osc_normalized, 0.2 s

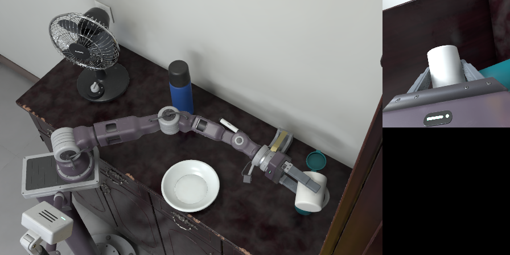R 818 -300 226, 67 -73 -14, -2 18 -98, 78. Camera 454 -939 1556, 3 57 -82, 99 -15 -6

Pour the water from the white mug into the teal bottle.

[0.006, 0.019, 0.012, -0.087, 0.037, -0.001, -0.24]
